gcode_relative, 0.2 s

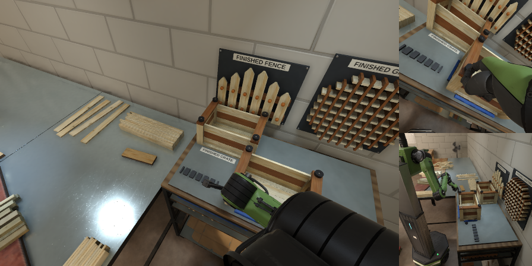R 286 -299 1050, -3 15 -99, 45 -88 -15, 0, tips 33 78 94, 24 99 124, 6 40 64, -10 38 58. Base. Head -35 47. Camera 111 -44 1687, 56 -39 -73, -58 -82 0

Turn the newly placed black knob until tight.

G91 G1 X9.5 Y-9.9 Z0.4 A-0.4 B0.6 C-5.1 S0.0
M100 (index) 1.9 -3.8 1.6
M100 (base) 0.1 0.0 0.1
